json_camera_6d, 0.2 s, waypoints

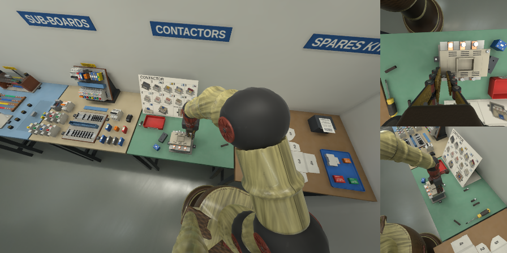R 3 55 879, -1 48 88, -99 -12 6, 15. Camera 933, 0 -47 -88
{"arm": {"position": [0.003, 0.055, 0.879], "rotation": [-0.136, 0.871, -0.472, -0.991, -0.122, 0.060], "gripper": 0.015}}

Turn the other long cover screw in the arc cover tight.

{"arm": {"position": [0.004, 0.055, 0.879], "rotation": [0.103, 0.877, -0.470, -0.995, 0.089, -0.052], "gripper": 0.007}}
